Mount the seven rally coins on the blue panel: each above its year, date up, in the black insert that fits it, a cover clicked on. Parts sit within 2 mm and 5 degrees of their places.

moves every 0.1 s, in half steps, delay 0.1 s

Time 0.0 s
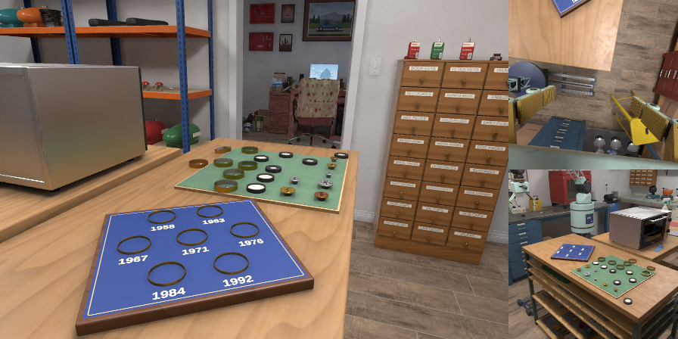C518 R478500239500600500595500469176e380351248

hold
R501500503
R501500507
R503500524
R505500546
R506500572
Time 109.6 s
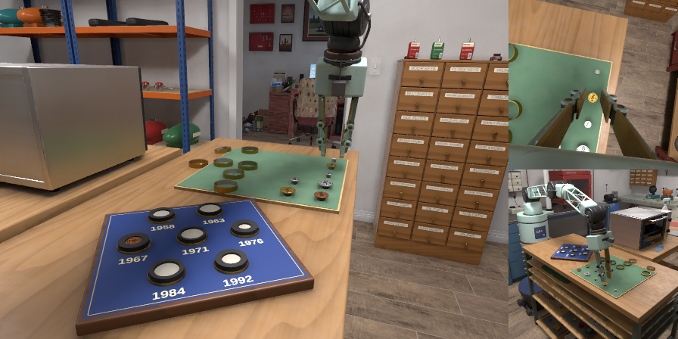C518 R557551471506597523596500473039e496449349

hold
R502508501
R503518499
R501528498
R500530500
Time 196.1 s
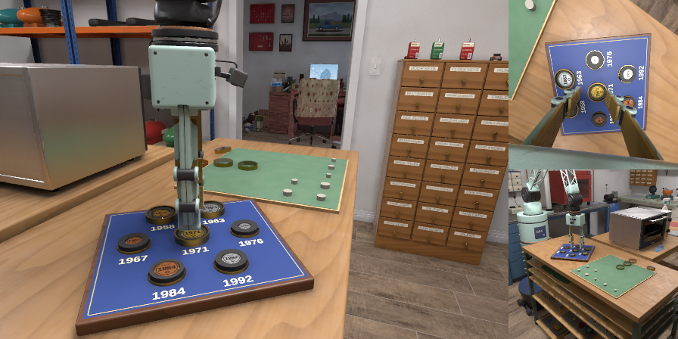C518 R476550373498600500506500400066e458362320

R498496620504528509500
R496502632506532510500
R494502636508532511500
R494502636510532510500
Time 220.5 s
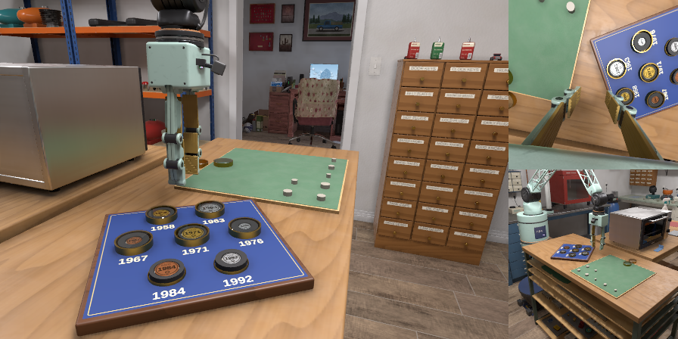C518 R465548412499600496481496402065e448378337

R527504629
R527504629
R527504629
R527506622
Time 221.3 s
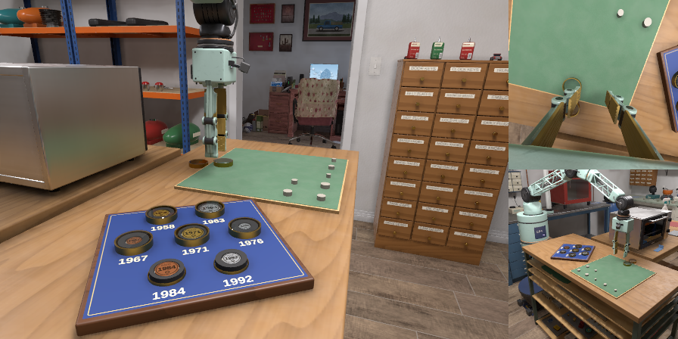C518 R476549464499600497482497402065e453426360

R511516559
R508516539
R506512519
hold
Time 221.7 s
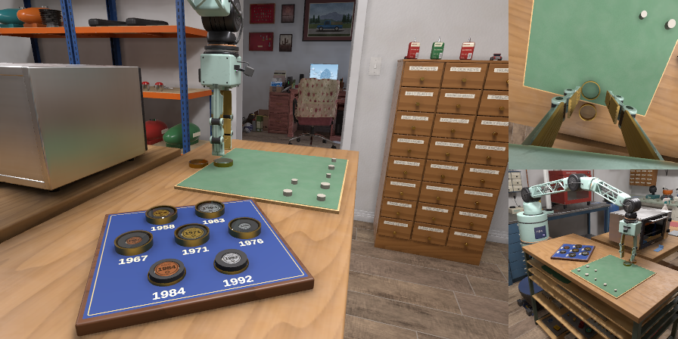C518 R478551474500600498482498402065e454440363

R501504503
hold
hold
hold
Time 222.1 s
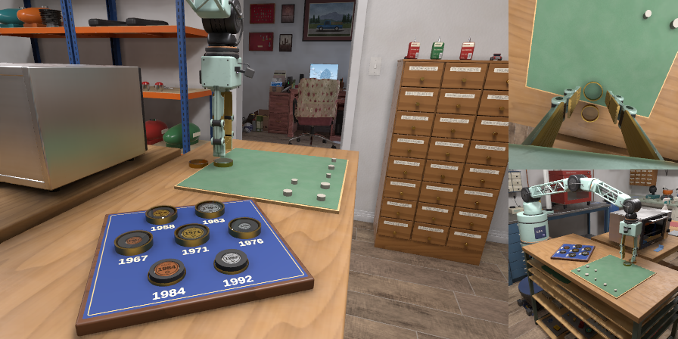C518 R478552475500600500481500402065e454440363

hold
R500508500
R500518500
R500528500
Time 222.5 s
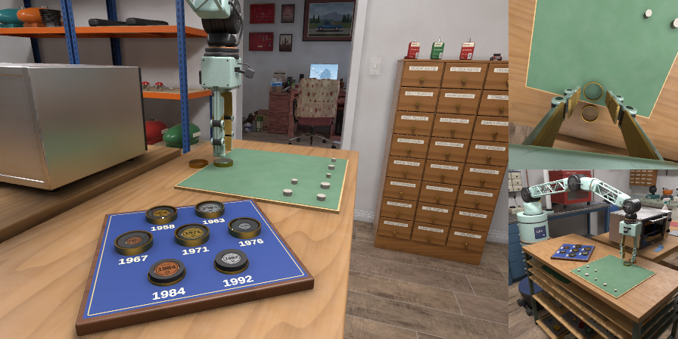C518 R478553475500600500481500402065e454440363

R499530502
R500526500
R500518500
R500510500
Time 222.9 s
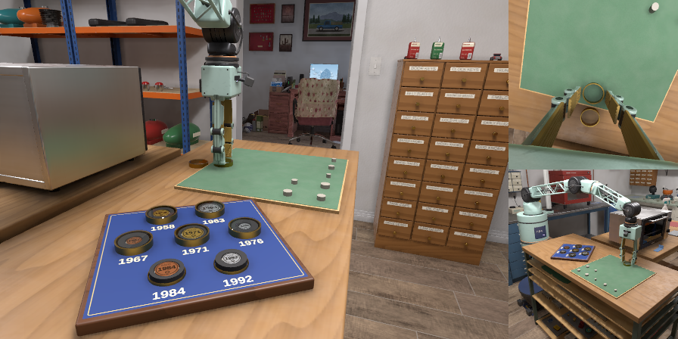C518 R478559475500600500481500402065e454444364

hold
hold
R500500500500498500483
hold
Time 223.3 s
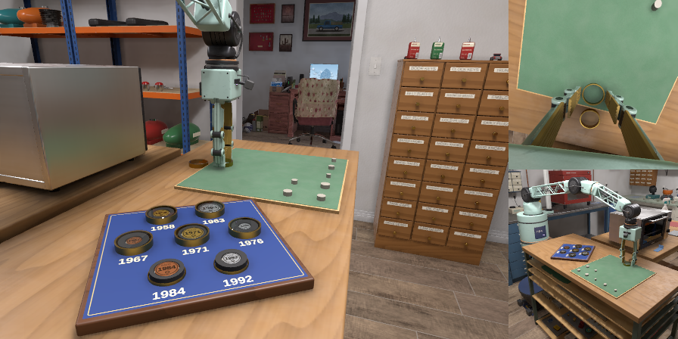C518 R478560475500600500482500402065e454444364

R500500500500500500500
hold
hold
hold
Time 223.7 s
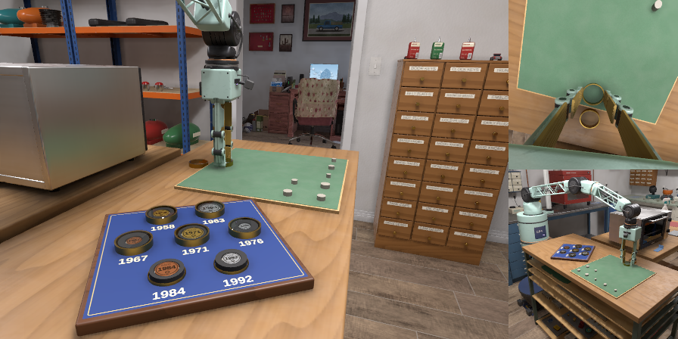C518 R478560475500600500482500402055e454444364

hold
R500500500500500500490
hold
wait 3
R500490500
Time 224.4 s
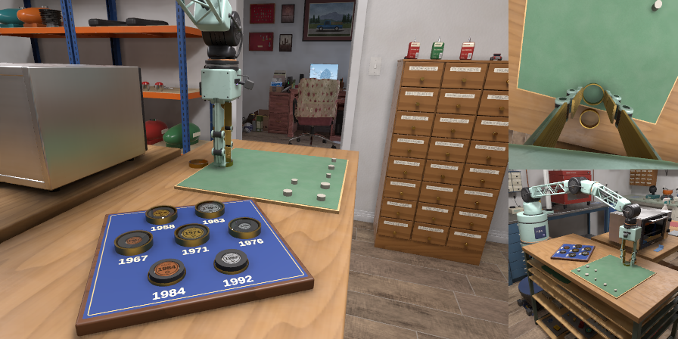C518 R478560475500600500482500402055e454444364

R501476498
R500460491
R500452479
R497456455
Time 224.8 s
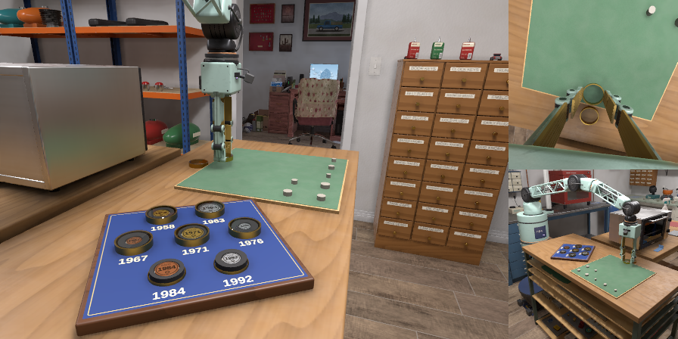C518 R478554474500600500482500402055e454440363

R495466434
R495480413
R495490404
R495498392
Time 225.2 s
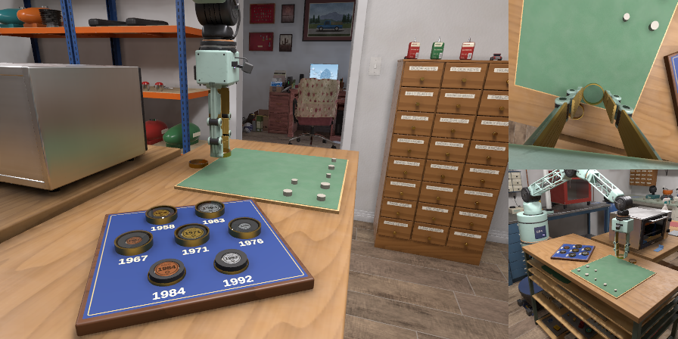C518 R478549460501600502482502402055e453416356

R493500380
R491500370
R492498368
R494498369
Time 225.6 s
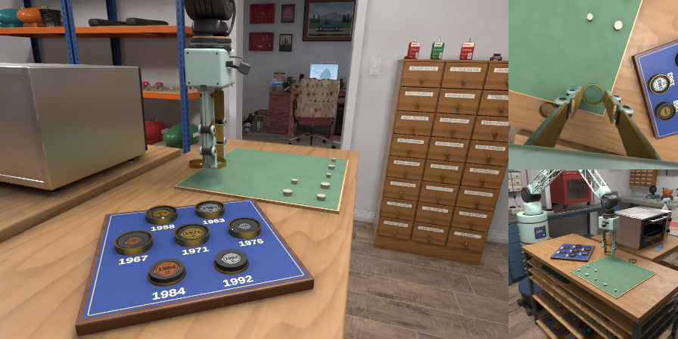C518 R476549432501600503482503402055e454387342

R493500366
R492500368
R492500368493502501500
R494500369
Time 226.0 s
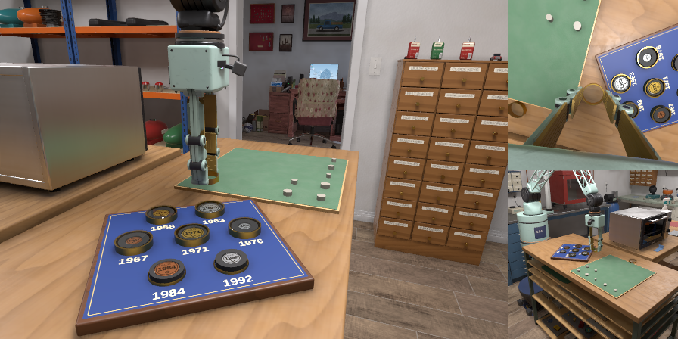C518 R475549408501600503482503402055e454375333

R494500369
R494502369495500502500
R494502369
R494502369
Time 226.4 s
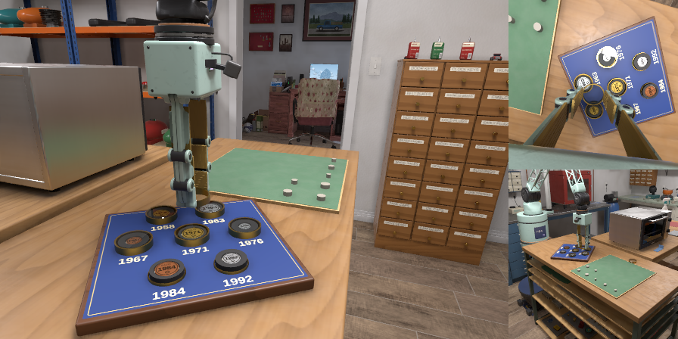C518 R473549377501600503481503402055e455361320

R493506371
R493510375
R494514390
R496518411
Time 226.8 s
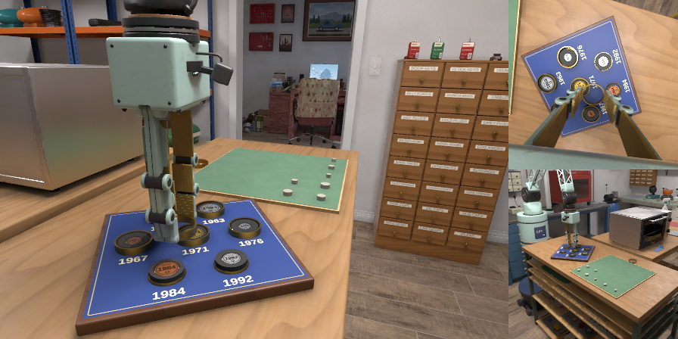C518 R472550351501600503481503402055e458354312

R499520440
R498518467
R500514487
R499510497
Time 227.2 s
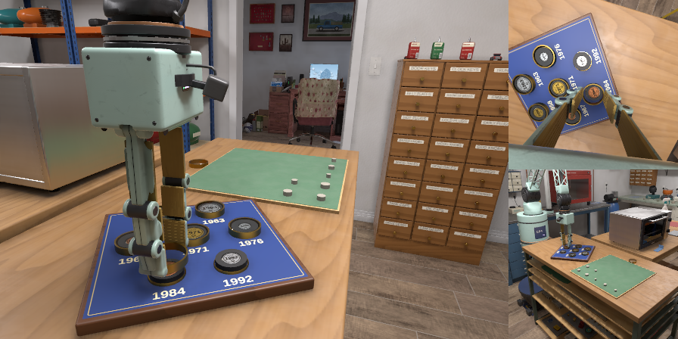C518 R472553343500600501481501402055e460355312

hold
hold
hold
hold
hold
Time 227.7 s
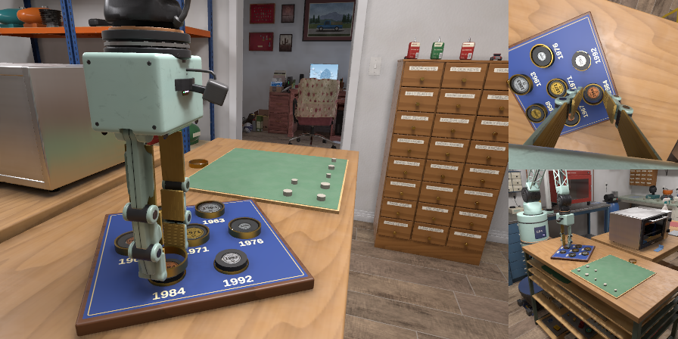C518 R472554343500600500481500402055e460356313

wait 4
R500506500499500502500
R500512500498500504500
R500514500
R500512500
